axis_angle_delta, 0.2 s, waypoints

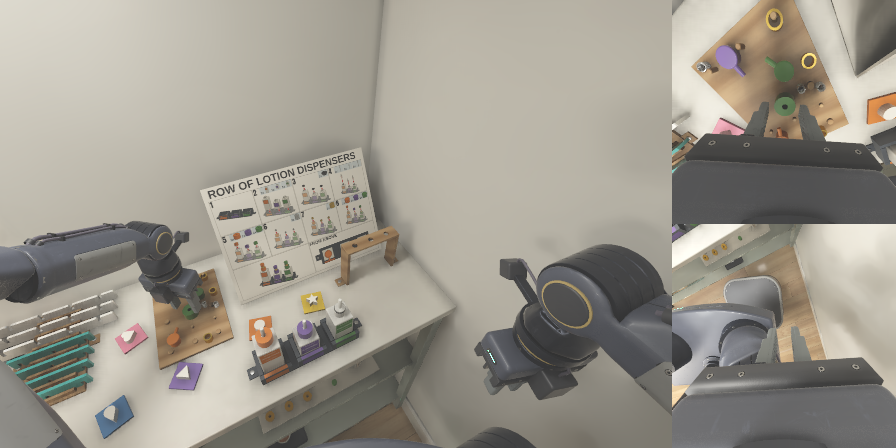R 169 -270 240, 0 0 -100, 0 -100 0, 20. L 507 266 47, 0 0 -100, -36 -93 0, 43. Base. Camera 52 -14 697, 71 -13 -69, -17 -98 0

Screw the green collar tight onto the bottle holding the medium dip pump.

right position: 0.0 0.0 0.0
left position: -0.1 -0.1 -1.1; rotation: 0.30 0.30 -0.90 0.1
base: 0.0 0.0 0.0
